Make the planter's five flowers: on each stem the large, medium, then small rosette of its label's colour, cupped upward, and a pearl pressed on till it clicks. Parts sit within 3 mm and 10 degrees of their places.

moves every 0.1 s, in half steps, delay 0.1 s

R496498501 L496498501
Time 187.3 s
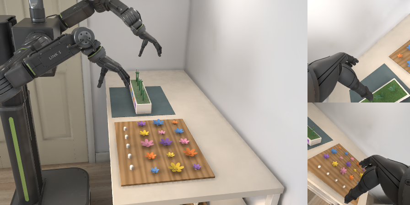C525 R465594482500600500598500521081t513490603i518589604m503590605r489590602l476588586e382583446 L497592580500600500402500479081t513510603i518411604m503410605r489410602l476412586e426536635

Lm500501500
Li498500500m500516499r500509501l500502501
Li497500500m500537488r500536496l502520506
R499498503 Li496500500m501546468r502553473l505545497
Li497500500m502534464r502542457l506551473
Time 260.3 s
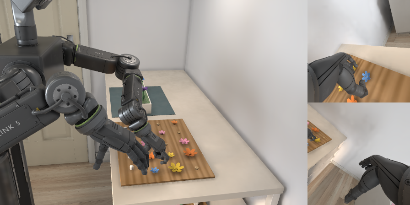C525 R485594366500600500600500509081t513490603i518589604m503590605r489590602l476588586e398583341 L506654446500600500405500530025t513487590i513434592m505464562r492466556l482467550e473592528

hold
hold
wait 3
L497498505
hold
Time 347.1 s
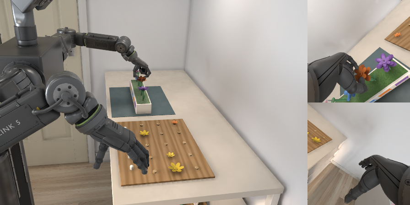C525 R485594366500600500600500509081t513490603i518589604m503590605r489590602l476588586e399583341 L487627591500600500402500482016t515481591i514442592m505463557r492466551l482466546e390579598

L498508501
hold
hold
hold
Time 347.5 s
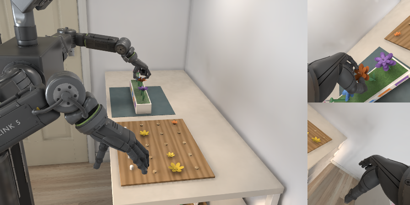C525 R485594366500600500600500509081t513490603i518589604m503590605r489590602l476588586e399583341 L487629591500600500402500482016t515481591i514442592m505463557r492466551l482466546e390579598

hold
Lt499498499i500503499m500500501
Lt499501499i500499499m500500503r500500502l500500501
Lt499505500i499494499m500500505r500501504l500500502
Lt499506501i499492500l501502503
Lt499505500r500500503l501501503
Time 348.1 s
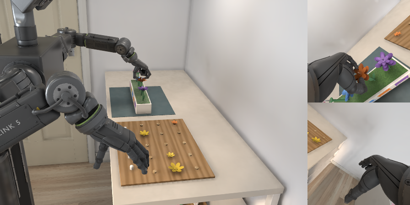C525 R485594366500600500600500509081t513490603i518589604m503590605r489590602l476588586e399583341 L487629591500600500402500482018t514483591i514440591m505464560r492466553l482466547e390579598

Lm500500501
Ll500500501
hold
hold
L497496499
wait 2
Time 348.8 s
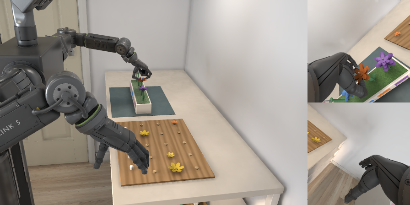C525 R485594366500600500600500509081t513490603i518589604m503590605r489590602l476588586e399583341 L487629591500600500402500482026t513488591i513434592m505464562r492466556l482467550e390579598

L498496501
L498492501
L501482497
L505466490
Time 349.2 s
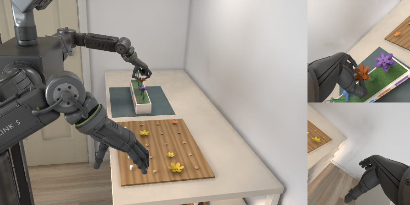C525 R485594366500600500600500509081t513490603i518589604m503590605r489590602l476588586e399583341 L487628591500600500402500482026t513488591i513434592m505464562r492466556l482467550e390579598

L517456475
L532452457
L547462440
L562480422500502500500
